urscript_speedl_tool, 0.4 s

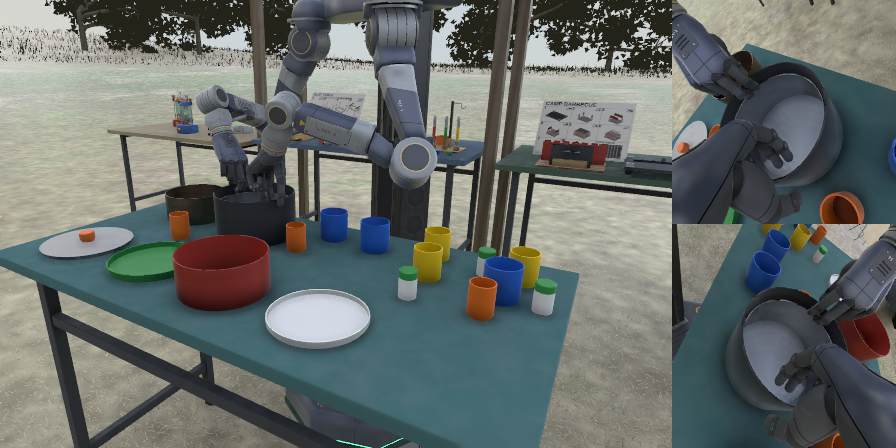R -279 307 1248, -11 99 13, 62 17 -77, 34, tips 15 22 124, 24 71 126, 6 71 125, -10 41 69, -22 39 60. L -151 309 1088, 11 99 -13, 62 -17 -77, 34, tips 15 -22 124, 24 -71 125, 6 -72 125, -10 -40 69, -21 -39 60. Base. Camera 426, 0 32 95, 100 0 0

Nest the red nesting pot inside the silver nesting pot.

speedl(in_tool([-0.093, 0.113, -0.102, 0.00, 0.02, 0.16]), a=5) # right
rq_move(163) # right
set_thumb([0.000, 0.000, 0.000]) # right
set_index([0.000, 0.000, 0.000]) # right
set_middle([0.000, 0.000, 0.000]) # right
set_ring([0.000, 0.000, 0.000]) # right
set_little([0.000, 0.000, 0.000]) # right
speedl(in_tool([-0.102, 0.115, -0.068, 0.00, -0.03, 0.12]), a=5) # left
rq_move(164) # left
set_thumb([0.000, 0.000, 0.000]) # left
set_index([0.000, 0.000, 0.000]) # left
set_middle([0.000, 0.000, 0.000]) # left
set_ring([0.000, 0.001, -0.004]) # left
set_little([0.000, 0.000, 0.000]) # left
set_base([0.000, 0.000, 0.000])
